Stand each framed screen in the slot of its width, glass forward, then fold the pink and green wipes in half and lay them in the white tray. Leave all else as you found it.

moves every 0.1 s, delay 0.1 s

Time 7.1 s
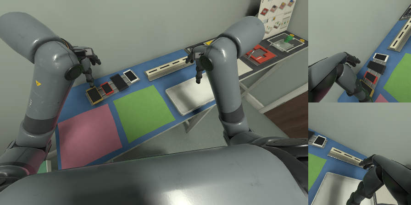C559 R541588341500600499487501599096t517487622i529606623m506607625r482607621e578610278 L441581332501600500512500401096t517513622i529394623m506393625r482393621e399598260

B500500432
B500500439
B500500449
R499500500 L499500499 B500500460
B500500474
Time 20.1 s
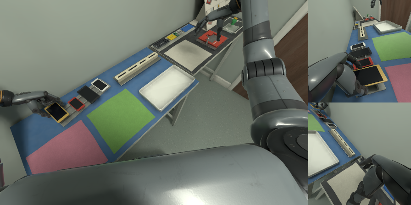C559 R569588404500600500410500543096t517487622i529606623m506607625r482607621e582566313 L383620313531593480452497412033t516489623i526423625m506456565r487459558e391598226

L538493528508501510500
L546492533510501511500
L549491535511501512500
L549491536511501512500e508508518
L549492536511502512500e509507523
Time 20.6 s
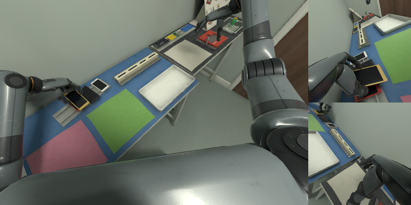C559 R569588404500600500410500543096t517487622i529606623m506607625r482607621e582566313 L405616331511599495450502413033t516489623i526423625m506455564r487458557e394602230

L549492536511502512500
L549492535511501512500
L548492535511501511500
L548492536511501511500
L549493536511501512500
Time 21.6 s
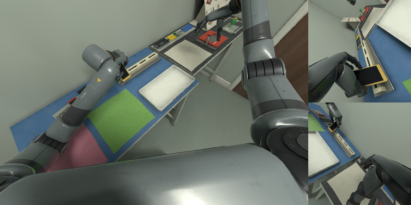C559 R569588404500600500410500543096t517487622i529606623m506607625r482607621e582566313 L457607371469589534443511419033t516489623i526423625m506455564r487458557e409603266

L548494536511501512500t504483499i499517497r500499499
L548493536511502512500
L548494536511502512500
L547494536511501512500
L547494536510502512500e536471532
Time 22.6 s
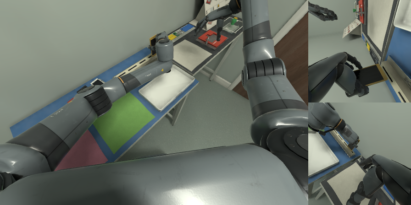C559 R569588404500600500410500543096t517487622i529606623m506607625r482607621e581566313 L501600410439547564434514426034t518489624i526423625m506455564r486457556e449581299

L488515512504501504500
L492511505502501502500
L497504502
hold
Lt501483498
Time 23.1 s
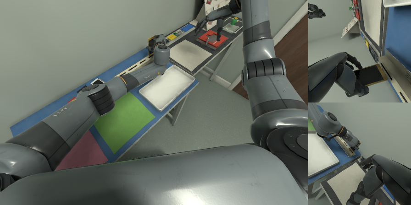C559 R569588404500600500410500543096t517487622i529606623m506607625r482607621e582566313 L498605415437539567432514428034t518489624i526423625m506455564r486457556e453579299

R501500499
L500503499501500500500
L501505498501500501500
R499499500 L500506498
L499507499500499500500
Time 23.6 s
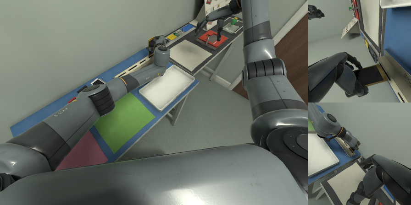C559 R569588404500600500410500543096t517487622i529606623m506607625r482607621e582566313 L499606415437538567432514428033t516489624i526423625m506455564r486457556e453580299

L499509500
L500511500
L500511499
L500510499
L499506500
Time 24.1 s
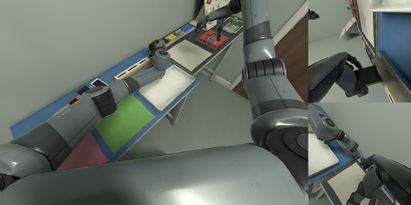C559 R569588404500600500410500543096t517487622i529606623m506607625r482607621e582566313 L498611415436539567432514428033t516489624i526423625m506455564r486457556e455581298

hold
R500500500
hold
Lt503487499i499513498
Lt501496500i500504500
Lt500501500i500499500
Lt500501500i500499500
Lt500502500i500499500
Lt500502500i500498500
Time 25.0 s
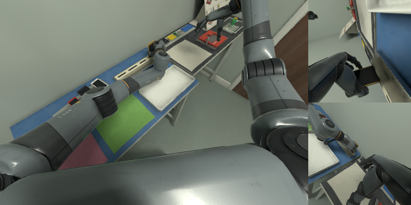C559 R569588404500600500410500543096t517487622i529606623m506607625r482607621e582566313 L498613415436539567432514428037t516491624i527420625m506455564r486457556e455581298

Lt500505500i501494500m500500502r500501502
Lt500503500i500494500m500501505r500501505
Lt500501500m500502507r500501505
Li500499500m500501508r500501505
L501499499r500501505
L506497494m500500504r500501505
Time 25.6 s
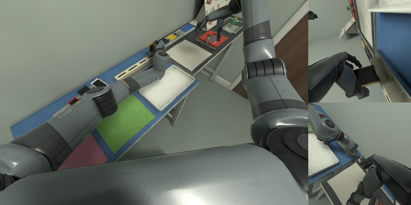C559 R569588404500600500410500543096t517487622i529606623m506607625r482607621e582566313 L498613415436539567432514428041t516494624i527414625m506457572r487459562e455581298

L511495489m500500502
L516494484
L517493483
L511495489
hold
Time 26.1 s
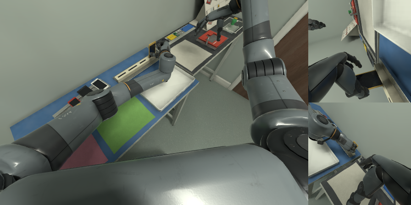C559 R569588404500600500410500543096t517487622i529606623m506607625r482607621e582566313 L505610408437539567432514428041t516494624i527414625m506457575r487459566e455583297

hold
hold
L487500490497500496500i500502500
L472500480493499492500t501497500i500504500
L459500473490498489500e448520487
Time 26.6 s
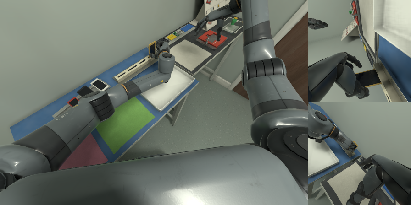C559 R569588404500600500410500543096t517487622i529606623m506607625r482607621e582566313 L501610405438543565433514427041t516493624i527415625m506456575r487459566e451585296

L453500468489498486500i500503500
L450500466488498486500t500497500
L450500465487498486500
L450500465487497485500t500495500i500506499
L449501466487497485500t499500500i500500499e457508469
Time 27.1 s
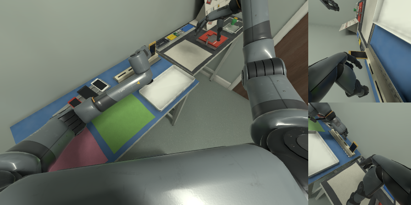C559 R569588404500600500410500543096t517487622i529606623m506607625r482607621e582566313 L477611387452571552438514423035t517489624i527419625m506456575r487459566e424596285

L449501466487498486500t500497500i500504500
L450501466487498486500t500501500i500497501
L450501466487498485500
L449501466486497485500i500497500
L449501466486498485500
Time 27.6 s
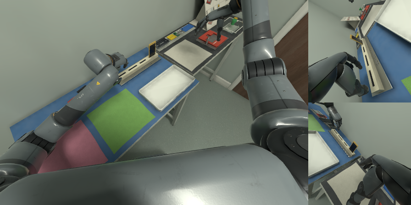C559 R569587404500600500410500543096t517487622i529606623m506607625r482607621e582566313 L450612368473591531444512418033t517488624i527420625m506456575r487459566e402598266

L449502466487498485500
L449502466487498485500
L449502466487498485500
L450502466487498485500
L449502466486498486500e489490471
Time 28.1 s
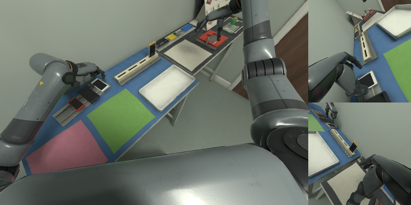C559 R569587404500600500410500543096t517487622i529606623m506607625r482607621e582566313 L424614349499600508450506414034t517488624i527419625m506456575r487459566e387593245

L449502466486498486500
L450504466487498485500
L453508469488498486500
L461512474489498488500
L476519484493499493500
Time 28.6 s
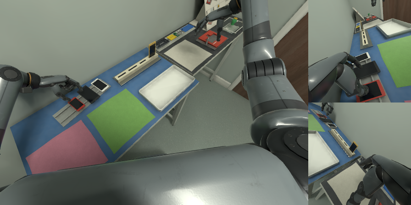C559 R569588404500600500410500543096t517487622i529606623m506607625r482607621e582566313 L399617331525596485453499412034t517488624i527419625m506456575r487459566e383589231

L491523494
L499516499
hold
L500501500
hold
hold
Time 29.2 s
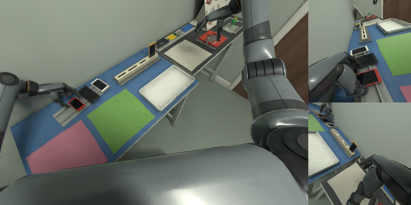C559 R569588404500600500410500543096t517487622i529606623m506607625r482607621e582566313 L395624328529594482453497412034t517488624i527419625m506456575r487459566e384590230

L500504500
L500509499
L500510499
L500509500
L500508500
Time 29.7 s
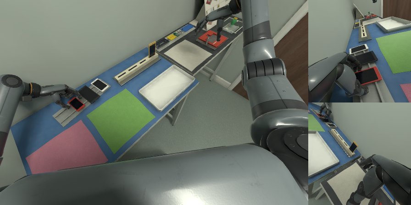C559 R569588404500600500410500543096t517487622i529606623m506607625r482607621e582566313 L395628328529594481453497412034t517488624i527419625m506456575r487459566e384591229

L500508500
hold
L500503499
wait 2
L500501499t499495500i499505500
L500499499
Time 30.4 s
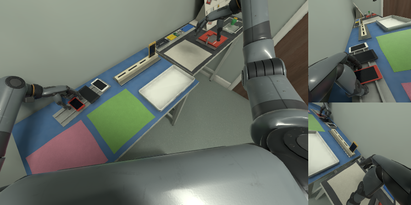C559 R569588404500600500410500543096t517487622i529606623m506607625r482607621e582566313 L395630328529594481453497412034t517489624i527419625m506456575r487459566e385592230

hold
Lt500496500i500505500
Lt500496500i499505500
Li499505500
Lt501496499i500505499
Lt501489499i499510498m500500497r500500497
Lt501484497i499515496
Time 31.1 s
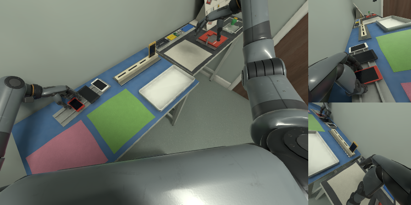C559 R569588404500600500410500543096t517487622i529606623m506607625r482607621e582566313 L395629328529594481453497412026t517484624i526426625m506456575r487459566e385592229

L500498500m500500497r500500497
L500491500t502482497i499516496m500500497r500500497
L500483500t503483497m500500497r500500497
L500479501m500500497
L501480500m500500497r500500497
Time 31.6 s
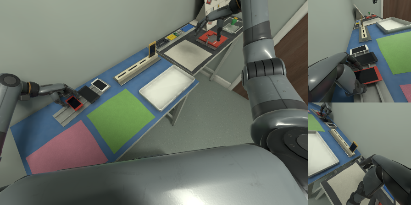C559 R569588404500600500410500543096t517487622i529606623m506607625r482607621e582566313 L395624328529594482453497412024t515483623i526427625m506456569r487459561e384591229

L501488500
L500496500m500500497r500499497
hold
hold
L514497509503501504500t504484497m500499498r500499499
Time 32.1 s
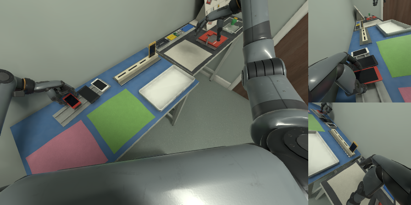C559 R569588404500600500410500543096t517487622i529606623m506607625r482607621e582566313 L395620328529594481453497412024t515483623i526427625m506456565r487458558e383589230

L529494519507501508500
L541492526510501512500
L548491530512502514500
L550490532514502515500
L551490533514501515500
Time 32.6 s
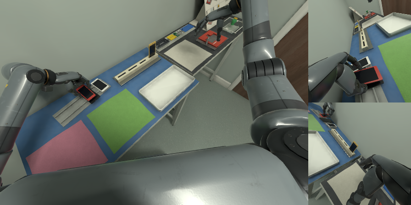C559 R569588404500600500410500543096t517487622i529606623m506607625r482607621e582566313 L413617340510599496451502413025t516483623i526427625m506455564r486457557e384591235

L551490533514501515500e513511531
L552491533514502515500e518513535
L552492532514502515500
L551491532514502515500
L550492533514502515500
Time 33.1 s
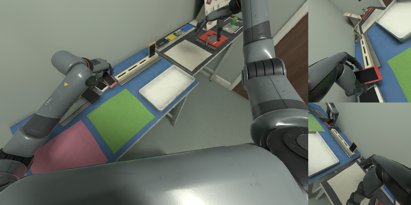C559 R569588404500600500410500543096t517487622i529606623m506607625r482607621e582566313 L440612359482596522447509416025t516483623i526427625m506455564r486457557e392595252

L551492533514502515500
L551492533514501515500
L551493533514501515500
L551493533514502515500
L550493533514502515500
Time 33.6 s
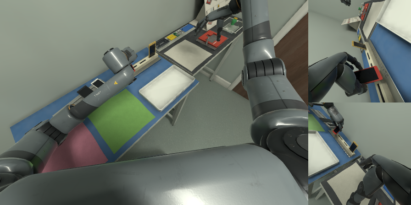C559 R569588404500600500410500543096t517487622i529606623m506607625r482607621e582566313 L466607378458579545442514420025t516483623i526427625m506455564r486457557e409597275

L549493533514502515500
L545495533514502515500
L524500532513502514500
L501506530511502513500
L490512521508502509500
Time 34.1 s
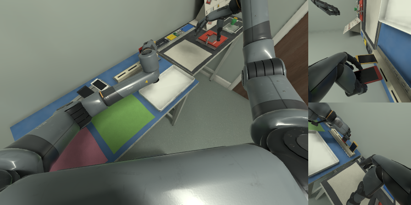C559 R569588404500600500410500543096t517487622i529606623m506607625r482607621e582566313 L485604396441552562436517425025t516483623i526427625m506455564r486457557e429592290

L489515512505501504500
L493511505
hold
hold
L499500500
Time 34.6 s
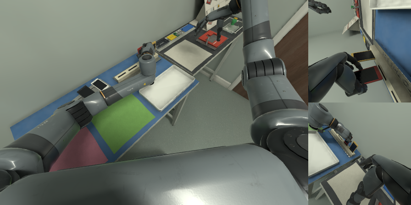C559 R569588404500600500410500543096t517487622i529606623m506607625r482607621e582566313 L483608401439544566434518427025t516483623i526427625m506455564r486457557e430591291

hold
L499502501500500501500
L499505501
L499506500500500501500
L499507500
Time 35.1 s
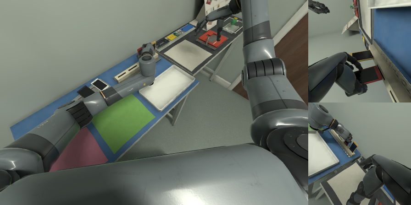C559 R569588404500600500410500543096t517487622i529606623m506607625r482607621e582566313 L482610401439543566434517427025t516483623i526427625m506455564r486457557e430591291

L500508500
L500510499
L500511499e499500500
L500510500
L499505500
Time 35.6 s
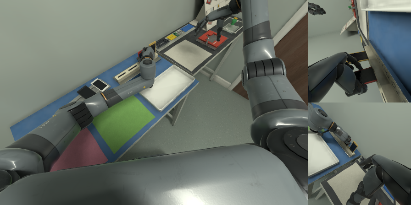C559 R569588404500600500410500543096t517487622i529606623m506607625r482607621e582566313 L482614401438543566434517427025t516483623i526427625m506455564r486457557e431592291

hold
Lt504483497
hold
Lt503488499i499512498
Lt501496500i500504500
Lt500501500i500499500
L499501501t500501500i500499500
Lt500502500i500499500
Lt500502500i500498500
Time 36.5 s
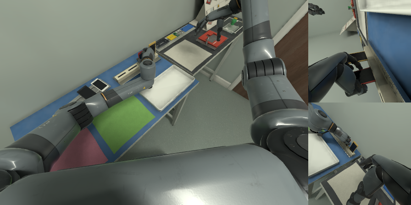C559 R569588404500600500410500543096t517487622i529606623m506607625r482607621e582566313 L482615401438543566434517427028t516484623i526425625m506455564r486457557e431592291

Lt500505500i500495500m500500502r500501501
Lt501504500m500501506r500501505
Lt501502500m500500506
Lm500500506r500501505
L502500499m500500506r500501505
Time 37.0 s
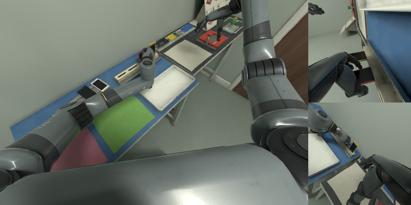C559 R569588404500600500410500543096t517487622i529606623m506607625r482607621e582566313 L482615401438543566434517427034t516489623i527420625m506456569r487459561e431592291

L506498494r500501505
L511495489
L515493484
L517492483
L511495489
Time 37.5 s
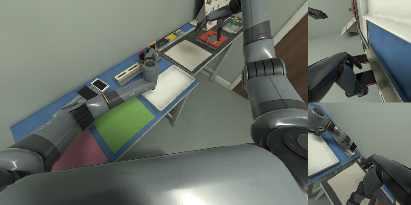C559 R569588404500600500410500543096t517487622i529606623m506607625r482607621e582566313 L487614397439543566434517427034t517489623i527420625m506456574r487460567e432593290

L504499496
hold
L499500500
L497499498499500499500t500502500i500497500
L488498487496500495500t500508500i501492500
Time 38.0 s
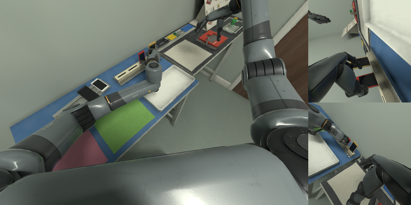C559 R569588404500600500410500543096t517487622i529606623m506607625r482607621e582566313 L489612394438543566434517427034t517489623i527420625m506456574r487460567e433594289

L478498474491499490500
L467497464487498485500
L461496458484498482500t500502500e459510470
L458496455483498481500i500499500e458507466
L458496455483497481500e461505463
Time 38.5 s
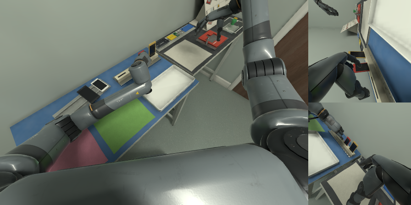C559 R569588404500600500410500543096t517487622i529606623m506607625r482607621e582566313 L477612379449567555438516423045t517496623i527412625m506456574r487460567e417599279

L454498458482497481500
L450499463482497481500
L446500470483498482500
L442501476483498482500
L439502481483498483500
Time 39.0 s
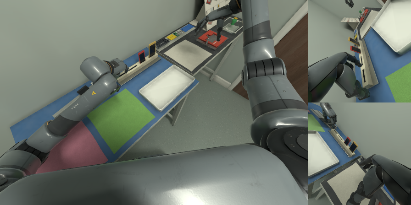C559 R569588404500600500410500543096t517487622i529606623m506607625r482607621e582566313 L451613357477593528446511417046t516496623i527411625m506456574r487460567e397598257

L438502484484498483500
L437503485484497483500e484487478
L438504485485497483500
L443507487486498484500
L451512489488499487500
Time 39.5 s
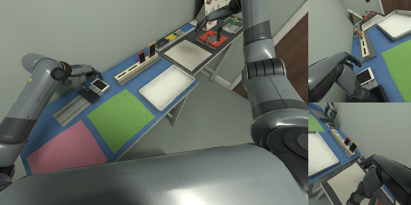C559 R569588404500600500410500543096t517487622i529606623m506607625r482607621e582566313 L419615347508600498451502413046t516496623i527411625m506456574r487460567e385591243

L470519493492499492500
L489523497
L499516499
L500506500
hold
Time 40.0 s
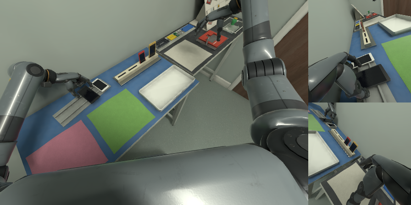C559 R569588404500600500410500543096t517487622i529606623m506607625r482607621e582566313 L406624343521597487452498412046t516496623i527411625m506456574r487460567e385591241

hold
L501504499
L502508499
L502509499
L500509500
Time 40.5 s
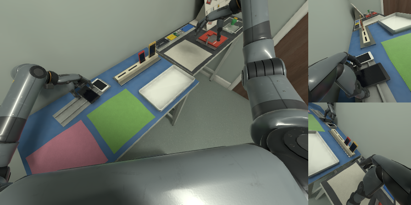C559 R569588404500600500410500543096t517487622i529606623m506607625r482607621e582566313 L406626343521597487452498412046t516496623i527411625m506456574r487460567e385591241

L500509500
L500508500
hold
hold
hold
L500500499t500498500i500502500
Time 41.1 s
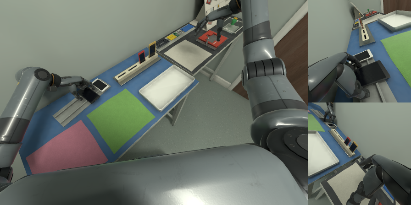C559 R569588404500600500410500543096t517487622i529606623m506607625r482607621e582566313 L406630343521597487452498412046t517496623i527411625m506456574r487460567e386592241

L500499499t500495500i499504500
L500498500
Lt500496500i499505500
Lt500496500i499505500
hold
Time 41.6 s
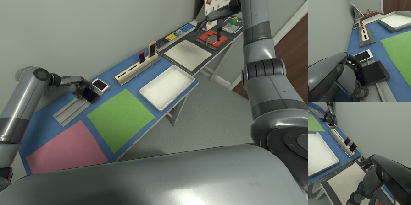C559 R569588404500600500410500543096t517487622i529606623m506607625r482607621e582566313 L407629343521597487452498412039t517492623i527416625m506456574r487460567e386592241

Lt500499500i500502500
Lt501493500i500507499m500500499r500500498
Lt501487500i499513499m500500497r500500497
L500499500t501484499i499515498
L500491500t501483499i499516498m500500497r500500497
L500482500m500500497r500500497
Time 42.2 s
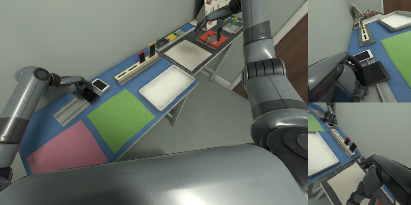C559 R569588404500600500410500543096t517487622i529606623m506607625r482607621e582566313 L407629343521597487452498412036t516490624i527419625m506456572r487460564e386592241

L500479500m500500497
L500481500t503484499m500500497r500500497
L500488500
Lm500500497r500500497
hold
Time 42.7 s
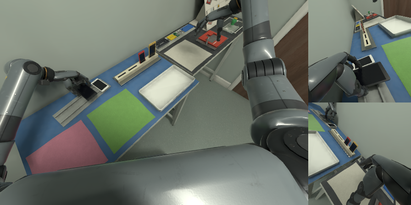C559 R569588404500600500410500543096t517487622i529606623m506607625r482607621e582566313 L406620343521597487452498412036t515490624i527419625m506456568r487460560e384590242

hold
L514496506505501506500t504484498m500500497r500499499
L529491513510502512500
L540487518514502516500
L546485521517502518500t502484499m500499499r500499499
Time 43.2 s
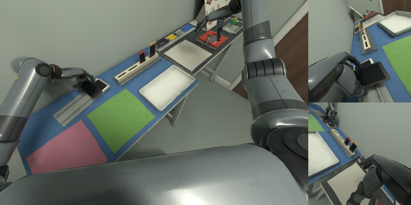C559 R569588404500600500410500543096t517487622i529606623m506607625r482607621e582566313 L414618347509600496450501413036t517490623i527419625m506456564r487459558e385590242

L549485522518503520500
L549486522518503520500
L549486522518503520500
L549486522519502519500
L549486522519502519500
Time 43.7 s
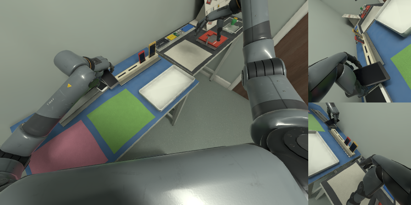C559 R569588404500600500410500543096t517487622i529606623m506607625r482607621e582566313 L439610360473592529445510417036t516490624i527419625m506455563r487458557e390594253

L548487522518503520500
L548488522518503520500
L547488522518503520500
L545489523518503520500
L539491523518503519500
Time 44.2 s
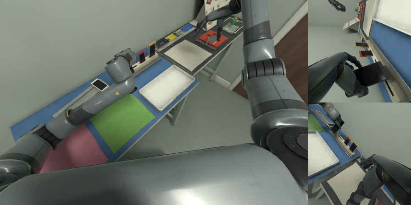C559 R569588404500600500410500543096t517487622i529606623m506607625r482607621e582566313 L464601374446561558436515424036t516490624i527419625m506455563r487458557e406598271

L519497525515502516500
L497504525512502513500
L487512518508502508500
L488515510504501504500
L494510504
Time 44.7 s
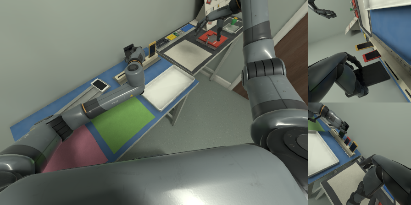C559 R569588404500600500410500543096t517487622i529606623m506607625r482607621e582566313 L469602385436533570431515430036t516490624i527419625m506455563r487458557e414596279

hold
hold
hold
L497502501500499500500
L497504501499498499500
